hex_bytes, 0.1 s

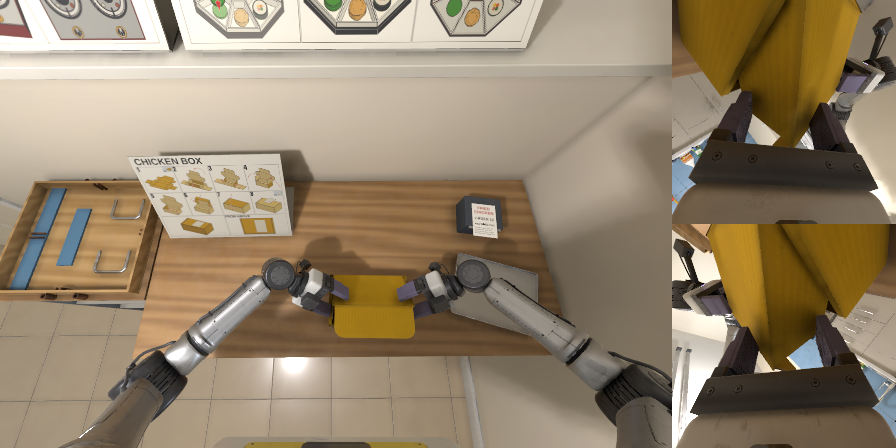R 195 737 62, -83 47 -32, 56 67 -49, 72. L -3 739 67, 81 47 -34, 58 -67 46, 72. Base. Head 0 69. Camera 885, 0 93 36, 100 0 0

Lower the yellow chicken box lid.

7FD80B7FA78482F7CE3BE7FC7F87FE86182983D3BE800800800800800
